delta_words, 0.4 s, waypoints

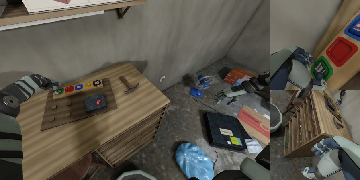R 484 500 353, 3 100 -4, -98 3 18, 42, tips 13 12 104, 18 66 105, 3 66 105, -11 67 102. L -509 557 493, 0 100 -1, 35 -1 -94, 16, tips 13 -20 89, 14 -60 90, 5 -36 59, -8 -34 52. Base. Head -8 48. Camera 590, 0 75 67, 100 0 0

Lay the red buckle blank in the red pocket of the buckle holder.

R right 0 open 1t500500500i500500500m500500500r500500500 L right 140 up 22 near 45 cw 3 open 13t499509501i499491501m500500504r500500503 B500500500
